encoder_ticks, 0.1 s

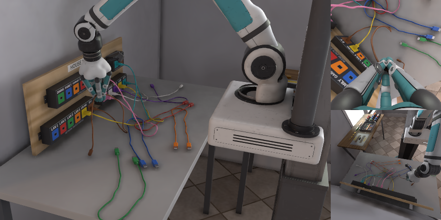R joints -5 30 100 -15 52 -74, 602 -8 203, -1 -21 -98, 4 98 -21, 1, tips 0 -5 150, 9 -1 151, 4 8 151, -7 9 152, -9 -2 151. Torso joints 731. Base. Camera -2 1071 707, 29 -86 -41, -94 -33 3
1997,2393,3188,1877,2640,1211,1,0,-5,150,9,-1,151,4,8,151,-7,9,152,-9,-2,151,731,0,0,2048

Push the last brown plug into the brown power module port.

2020,2407,3201,1868,2608,1199,6,0,9,142,-12,4,140,-7,-9,141,6,-9,141,10,3,140,731,0,0,2048
